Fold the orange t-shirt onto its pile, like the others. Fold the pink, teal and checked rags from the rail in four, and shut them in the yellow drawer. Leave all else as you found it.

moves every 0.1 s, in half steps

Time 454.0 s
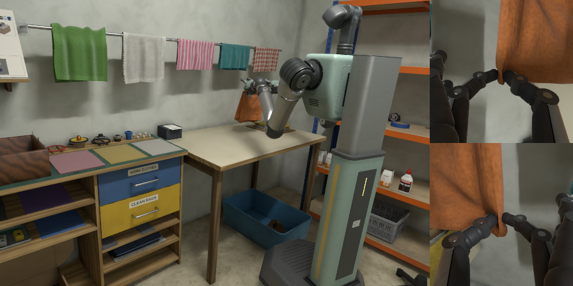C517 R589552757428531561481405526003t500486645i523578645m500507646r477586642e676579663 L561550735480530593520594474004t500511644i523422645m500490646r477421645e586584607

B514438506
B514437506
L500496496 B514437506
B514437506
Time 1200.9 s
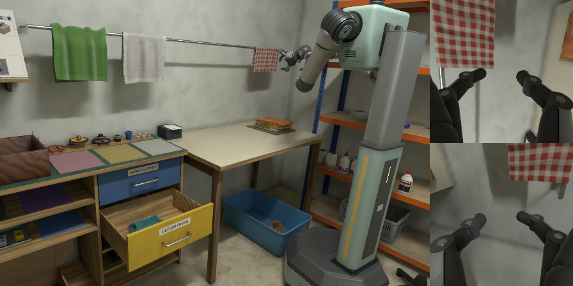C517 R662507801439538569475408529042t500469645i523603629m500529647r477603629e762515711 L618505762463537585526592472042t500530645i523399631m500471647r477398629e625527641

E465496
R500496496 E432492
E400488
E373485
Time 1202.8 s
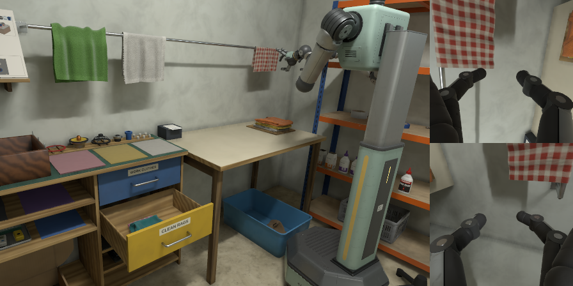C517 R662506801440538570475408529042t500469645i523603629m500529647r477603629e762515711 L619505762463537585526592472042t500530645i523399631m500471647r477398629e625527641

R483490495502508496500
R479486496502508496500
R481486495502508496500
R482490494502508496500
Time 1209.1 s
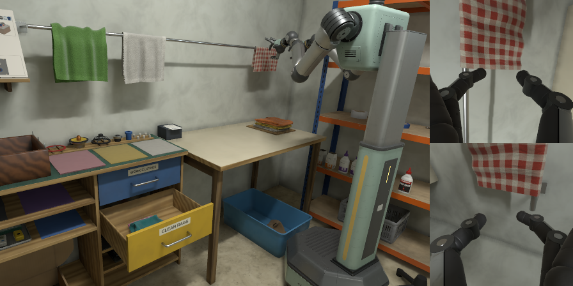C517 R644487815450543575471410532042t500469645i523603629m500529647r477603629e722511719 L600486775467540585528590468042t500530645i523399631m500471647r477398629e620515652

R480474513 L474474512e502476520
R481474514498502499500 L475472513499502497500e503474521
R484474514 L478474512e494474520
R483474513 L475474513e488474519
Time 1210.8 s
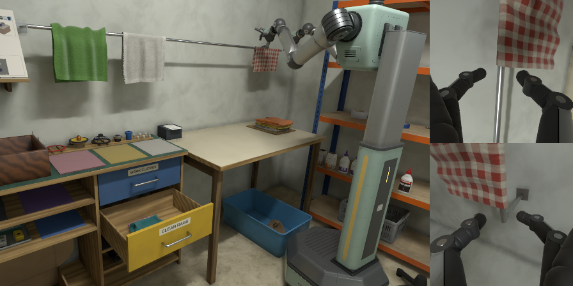C517 R632472827452547575469412535042t500469645i523603629m500529647r477603629e711491728 L585471786471544585531588465042t500530645i523399631m500471647r477398629e615498663

hold
L497498493
L496498491
R500496496 L498498492
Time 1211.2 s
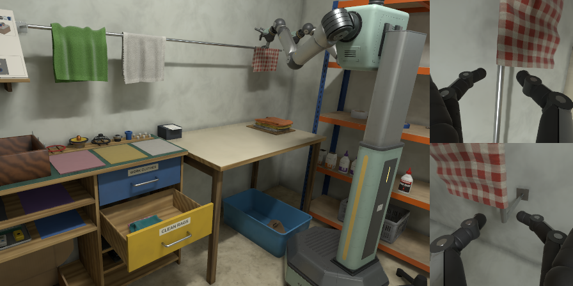C517 R632472827452547575469412535042t500469645i523603629m500529647r477603629e711491728 L584471785471544585531588465042t500530645i523399631m500471647r477398629e615498663

hold
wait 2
R498498499 L499498502
R495498504 L500498507
R493498507 L500498512
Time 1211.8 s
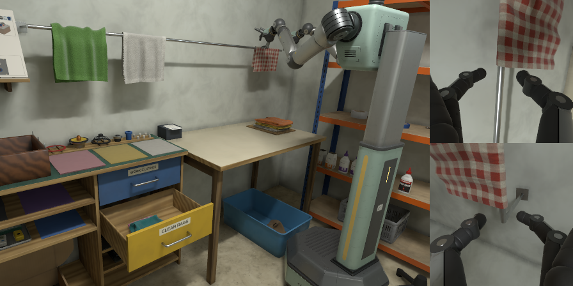C517 R632472828452546575469412535042t500469645i523603629m500529647r477603629e711490728 L585471786471544585531588465042t500530645i523399631m500471647r477398629e615497663

R492500509 L499500513
R489500510 L498502515
R489500510 L498502515
R490498508 L498500515
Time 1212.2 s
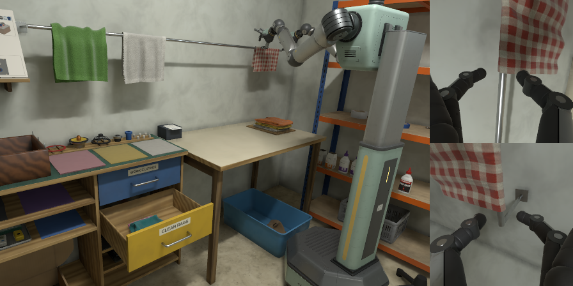C517 R630473831453547575469412535042t500469645i523603629m500529647r477603629e710488729 L584472791471544585531588465042t500530645i523399631m500471647r477398629e616494665

R490498508 L497500512e492478509
R490500508 L495502511499500497500e488476507
R490500508 L492502512e491476506
R487498509 L492502512
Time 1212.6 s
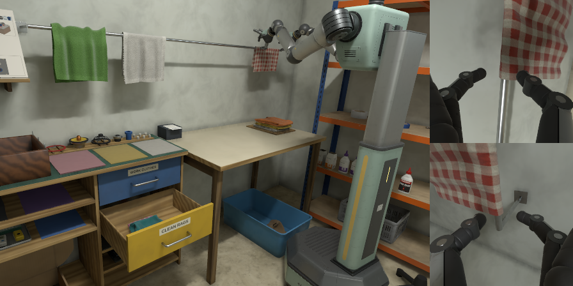C517 R628473834453546575469412535042t500469645i523603629m500529647r477603629e708485730 L584472794472545585532588465042t500530645i523399631m500471647r477398629e614490666

R489500510 L494502510
R490498508 L495502511
R491500506 L494504510
R488500507 L490502508
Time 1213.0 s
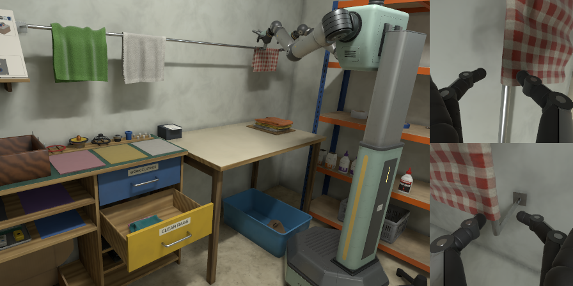C517 R626474837453547575469412535042t500469645i523603629m500529647r477603629e707481730 L582473798472545585532588465042t500530645i523399631m500471647r477398629e614487667

R488500504500498500500 L490504505
R490500501 L491502504
R493500500 L493500500
hold
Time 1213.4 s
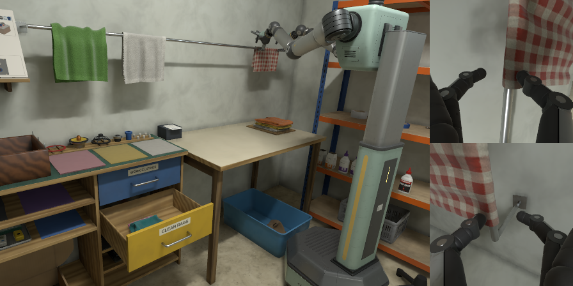C517 R624475839452547574468412535042t500469645i523603629m500529647r477603629e705479730 L580474800472544585532588465042t500530645i523399631m500471647r477398629e614484668

hold
L499498494
hold
hold
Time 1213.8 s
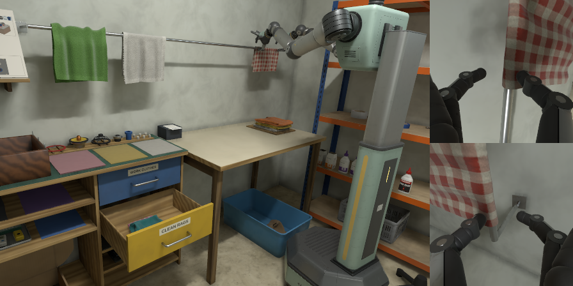C517 R624474839452547574468412535042t500469645i523603629m500529647r477603629e705479730 L580474800472544585532588465042t500530645i523399631m500471647r477398629e613484668

hold
hold
hold
hold
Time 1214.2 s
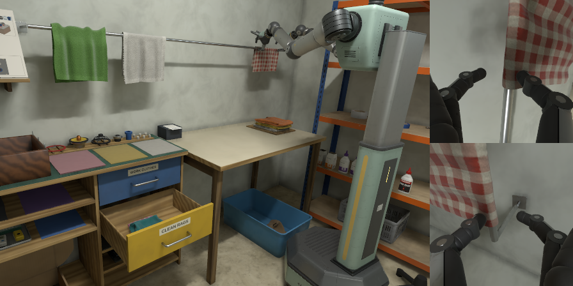C517 R624475839452547574468412535042t500469645i523603629m500529647r477603629e705479730 L580474800472544585532588465042t500530645i523399631m500471647r477398629e613484668

hold
hold
R498498496 L499500494
R497496498499502502500 L498502496501500503500
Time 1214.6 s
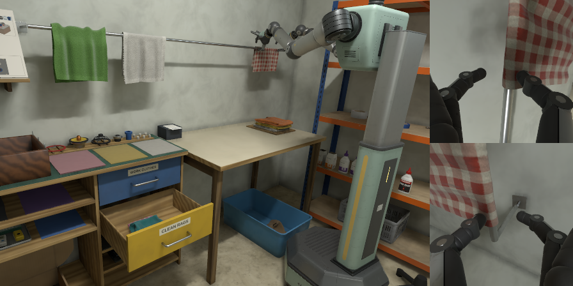C517 R624474839452547574468412535042t500469645i523603629m500529647r477603629e705478730 L580474800472544585532588465042t500530645i523399631m500471647r477398629e613484668

R497496498 L495502497
L495502497
R498500496 L498500496
L499500497
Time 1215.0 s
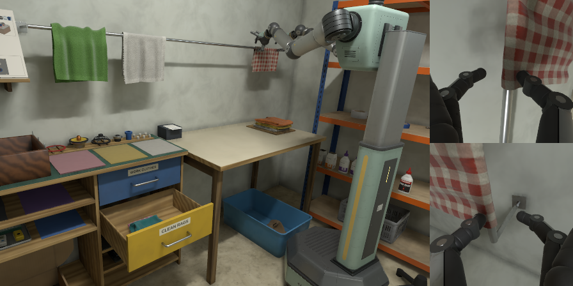C517 R623475840453547575469412536042t500469645i523603629m500529647r477603629e704477730 L579475801471544585531588465042t500530645i523399631m500471647r477398629e613484668

R499502494 L498498499
R499504494 L497496498
R498504496
R498502496 L496496495
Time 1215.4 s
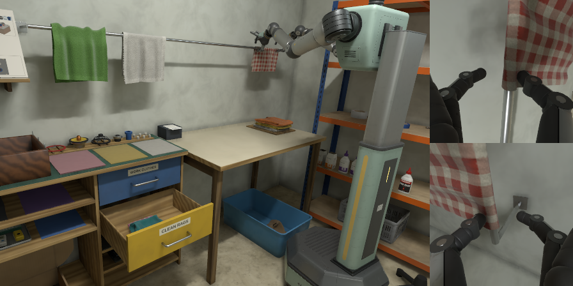C517 R623476840453547575469412536042t500469645i523603629m500529647r477603629e704478730 L579475801471544585531588465042t500531645i523399631m500471647r477398629e613483668

R498502496 L495496497
R497502498 L497498498
R497502498 L497500498
R497500498 L497500498t500498499
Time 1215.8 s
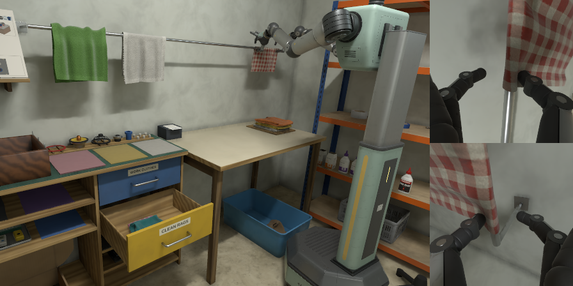C517 R623476840453547575469412536042t500469645i523603629m500529647r477603629e704477730 L579476802471544585531588465043t500532645i523399631m500471647r477398629e613483668

R494502498 L497500498
R494502498 L497500498
Rt500502500
Lt500497500
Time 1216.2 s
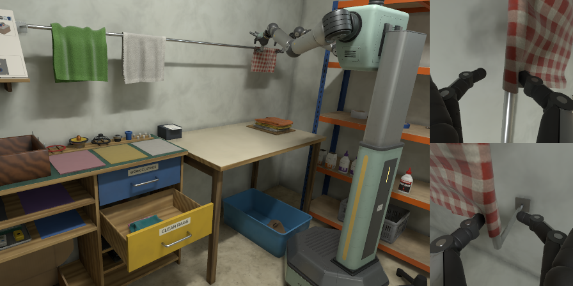C517 R622478841453547575469412536043t500468645i523603629m500529647r477603629e703477730 L578476802471544585531588465043t500532645i523399631m500471647r477398629e613482668

R500494496500500500500
Rt500503499
R500496493
hold
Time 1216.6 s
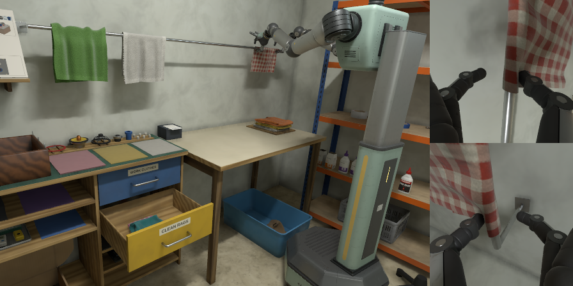C517 R622477841453547574469412536043t500468645i523603629m500529647r477603629e703476730 L578476802471544585531588465043t500532645i523399631m500471647r477398629e613482668

Rt500504499 Lt500496500
Lt500496499
hold
hold
Lt500496499
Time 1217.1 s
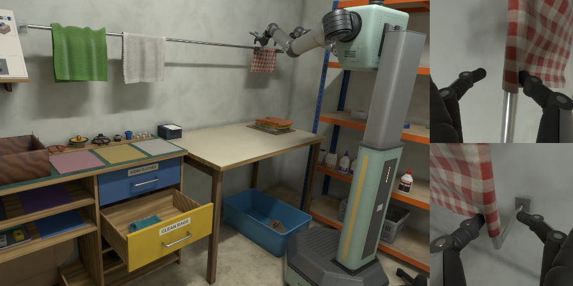C517 R622478841453547574469412536043t500468645i523603629m500529647r477603629e703477730 L578476802471544585531588465042t500531645i523399631m500471647r477398629e613482668

Rt500504500
L500498493
R502500494t500505499 L501502491
R503502492 L501504491
R504504490501498498500 L501506491
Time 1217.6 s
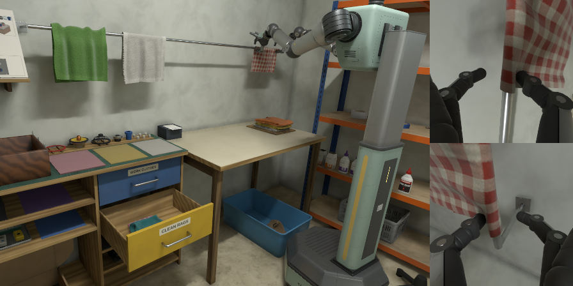C517 R622478841453547575469412536041t500470645i523603629m500529647r477603629e703477730 L578477802471544585531588465040t500529644i523399631m500471647r477398629e613483668

R505504489 L505504489501500498500
R508504488 L506504487t500501501
R509504487t500499501 L509504487t500502501
R510502485t500497501 L507502485
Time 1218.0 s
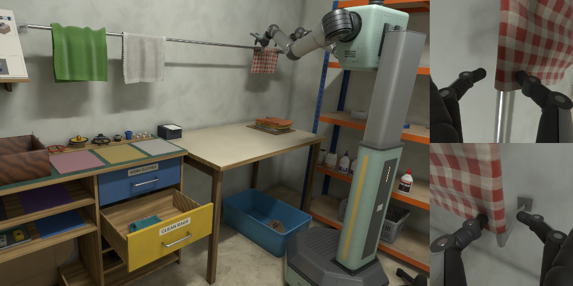C517 R623479839452547574468412535039t500472644i523603629m500529647r477603629e705480730 L579478800472544585532588465040t500529645i523399631m500471647r477398629e613486667

R510504485 L508504484t500502500
R508504488 L507504485
R505504489 L505504489
R502506489 L503508492
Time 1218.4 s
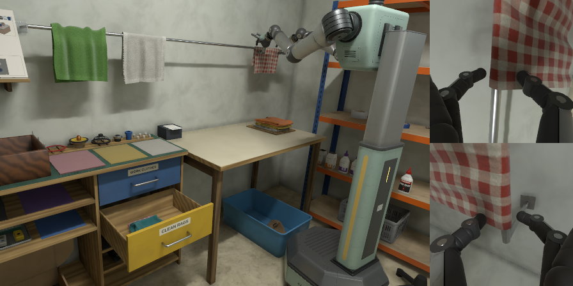C517 R625480838452547574468412535041t500470645i523603629m500529647r477603629e707484730 L581479798472544585532588465042t500531645i523399631m500471647r477398629e614490666

R503508492 L501508491
R502506494 L500506493
R499502494
R498500496 L498500496
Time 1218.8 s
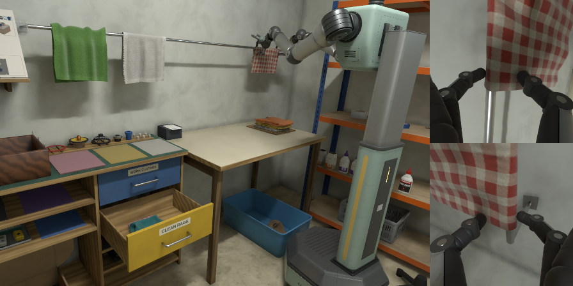C517 R625482837452547574468412535041t500470645i523603629m500529647r477603629e707485729 L581481798472544585532588465042t500531645i523399631m500471647r477398629e614491666

R497498498 L497500498
R497498498 L496500500
R497498498 L496498500
R496498500 L497498498m500501499
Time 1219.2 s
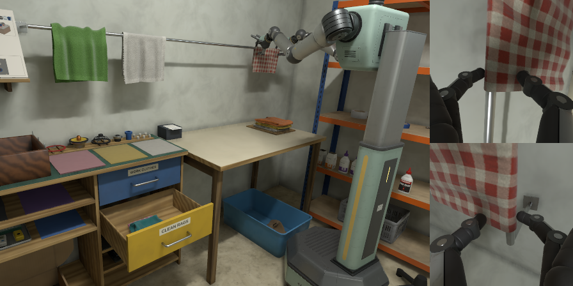C517 R625483838452547574468412535041t500470645i523603629m500529647r477603629e707484729 L581481799472544585532588465043t500531645i523399631m500470647r477398629e614490666

R497498498502500501500 L497498498
R498498496 L497500498m500501500
R498498496
hold
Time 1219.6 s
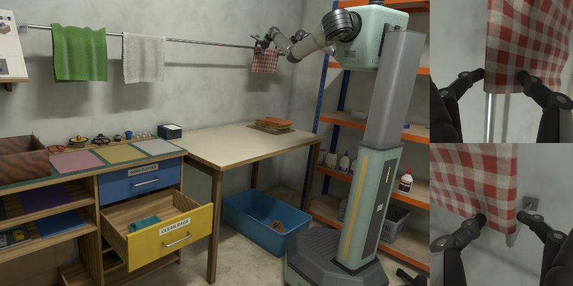C517 R624483839452547574468412535041t500470645i523603629m500529647r477603629e706484729 L580482799472544585532588465043t500531645i523399631m500471647r477398629e614490666

hold
hold
hold
hold
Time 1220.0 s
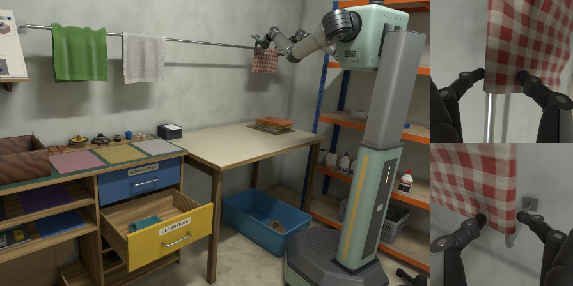C517 R624483839452547574468412535041t500470645i523603629m500529647r477603629e706484729 L580482799472544585532588465043t500531645i523399631m500471647r477398629e614490666

R502498494
hold
hold
hold
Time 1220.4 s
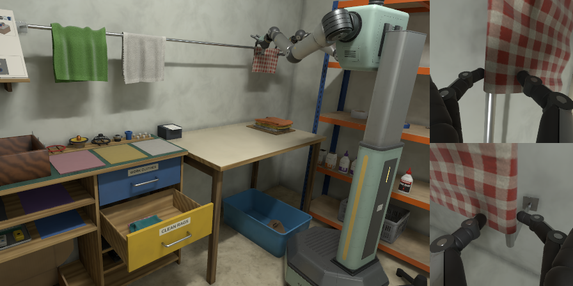C517 R624483838452547574468412535041t500470645i523603629m500529647r477603629e706484729 L580482799472544585532588465043t500531645i523399631m500471647r477398629e614490666

hold
Lm500501499
hold
hold
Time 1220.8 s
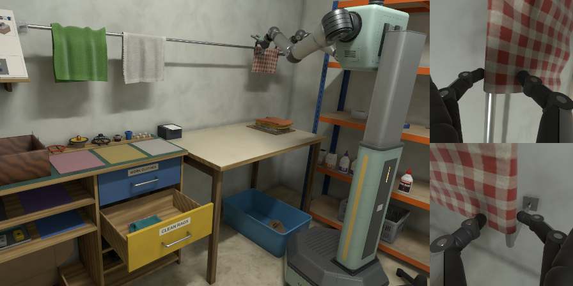C517 R624483838452547574468412535041t500470645i523603629m500529647r477603629e706484729 L580482799472544585532588465043t500531645i523399631m500471646r477398629e614490666

hold
hold
hold
hold
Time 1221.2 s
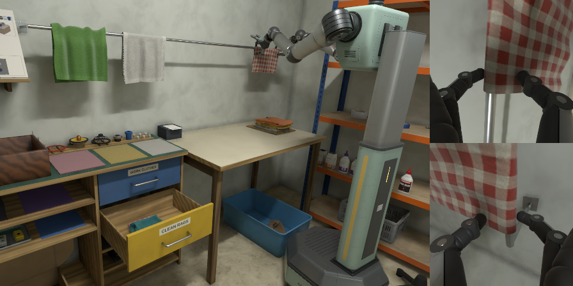C517 R624483838452547574468412535041t500470645i523603629m500529647r477603629e706484729 L580482799472544585532588465043t500531645i523399631m500471646r477398629e614490666

Lm500502500
hold
Lm500502501
hold
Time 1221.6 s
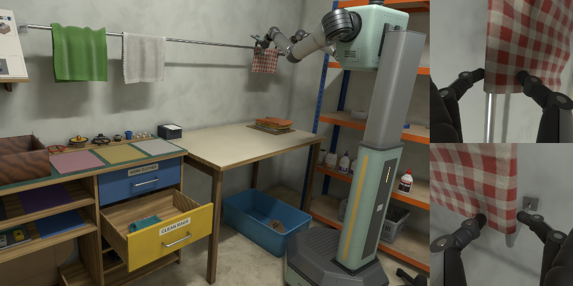C517 R624483838452547574468412535041t500470645i523603629m500529647r477603629e706484729 L580482799472544585532588465042t500531645i523399631m500471647r477398629e614490666

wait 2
R500498496
Lm500501499
hold
Lt500499500m500502499
R502494494 L500496496
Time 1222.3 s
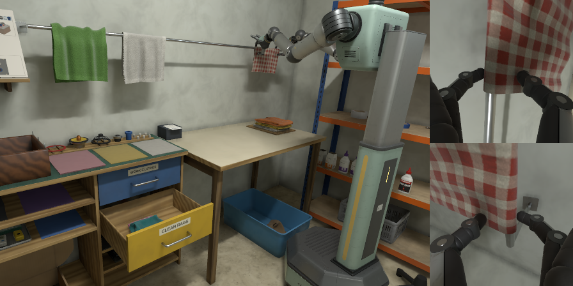C517 R624483839452547574468412535041t500470645i523603629m500529647r477603629e706484729 L580482799472544585532588465042t500531645i523399631m500471647r477398629e614490666

R503492492 L499494497
L499494497499500502500t500497499i500499499m500505499r500501501
R502496494500502500500 L499494497t500494499i500502502m500509498r500506505
R503496492 L498492496i500505504
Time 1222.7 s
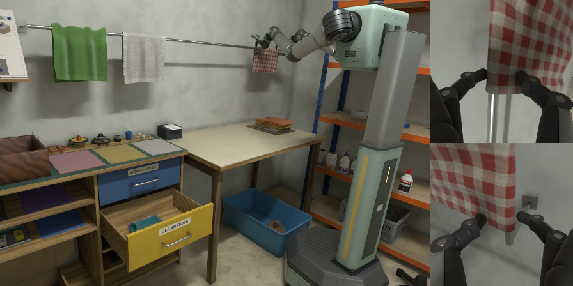C517 R625482838453547575469412535041t500470645i523603629m500529647r477603629e707484729 L580481800471544585531588465036t500528644i523400631m500474646r477399631e614488667

R501498491 L497490498t500495499i500506505r500506505
R503502492 L497488498t500496500i500506505m500507499r500506505
R503502492 L499488497t500496499i500506504r500506505
R502502494 L498490499t500496500i500503502m500505500r500506504
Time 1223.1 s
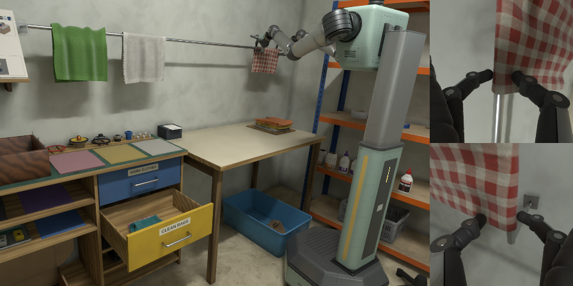C517 R625483838453547575469412535041t500470645i523603629m500529647r477603629e707485729 L580479801471544585531588465024t500523644i523407637m500482645r477406637e614486667

L497492498t500496500i500502502m500504500r500502502
R500500496 Li500504503r500501500
R498500496 L498494496t500502501i500489491m500495502r500488490
R498500496
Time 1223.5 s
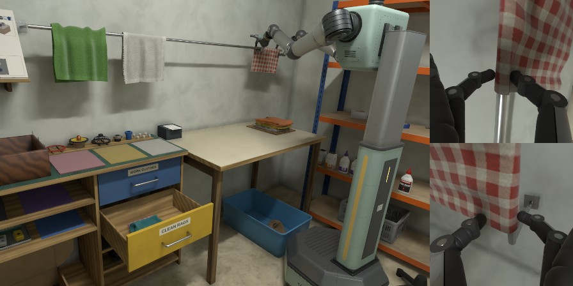C517 R625483838453547575469412535042t500470645i523603629m500530647r477603629e707486729 L579478801471544585531588464019t500521644i523408638m500484645r477407637e613485668

R497500498 Lt500502501i500489491
R496500500 Li500496496m500498500
Rt500502500m500498500 Lm500501500
R497498498i500499501m500496499 Lt500498500m500504499r500500501
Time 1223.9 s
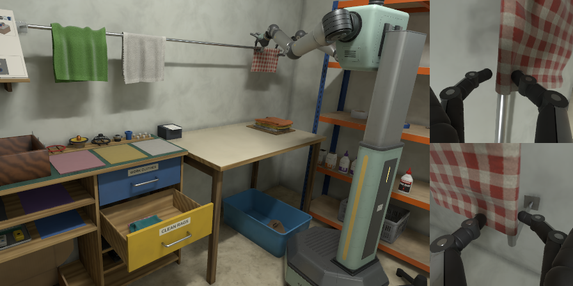C517 R625483838453547575469412535042t500471645i523603629m500530647r477603629e707485729 L579478801471544585531588465025t500523645i523398630m500480646r477398629e613485668

R498496496t500505499i500496503m500492498r500497503 Lt500499500i500499499m500501500r500499500
R498494496t500502500i500499500m500496500r500499500 Lt500497499m500503499
R498492496t500504500i500501499m500495500 L499500494t500499500m500499500
R498490496t500503500m500495500r500502498 Lt500497499i500501501m500503499r500501501
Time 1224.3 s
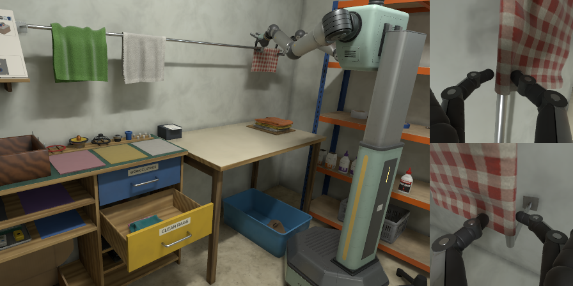C517 R624483839453547575469412535035t500474645i523602629m500527647r477601630e706484729 L579478801471544585531588465022t500522645i523398629m500482646r477398630e613485668

R498490496t500504500m500494500 Lt500499500i500499500m500499501r500499499
R498492496t500504500m500494500 L500498493r500499499
R497494498t500501500m500497499r500499501 L500500493t500496499i500503502m500504499r500501501
R498494499t500505499i500496503m500492498r500496504 L500502496t500498500i500501500m500502500r500499499
